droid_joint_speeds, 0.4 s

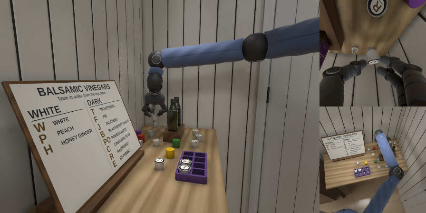R joints 88 22 -94 61 -77 -41 88, 1105 -277 944, 51 -45 -74, 74 66 11, 27, tips 0 -26 176, 15 28 178, -15 20 176. Torso joints 693. Base. Camera 336 425 1145, 71 -69 -15, -70 -72 0

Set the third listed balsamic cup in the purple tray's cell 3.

[0.25, 0.16, -0.05, 0.29, 0.01, 0.52, -0.51, 0.92, 0.000, 0.000, 0.000, 0.000, 0.000, 0.000, 0.000, 0.000, 0.000, 0.004, 0.000, 0.000, 0.000]
